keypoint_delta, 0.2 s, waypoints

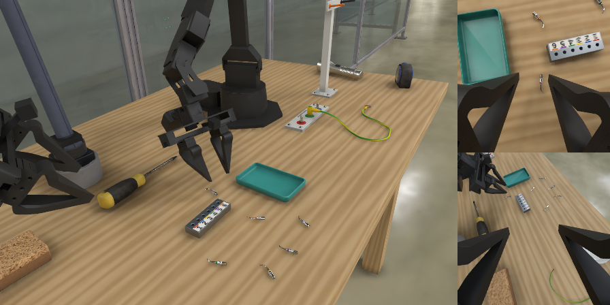R -189 225 350, 57 73 38, 50 6 -86, 66. L -42 367 586, 31 88 -36, -78 2 -62, 39. Camera 408, -2 49 87, 100 5 0

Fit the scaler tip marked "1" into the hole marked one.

R500500500500501500500500500 L500500500
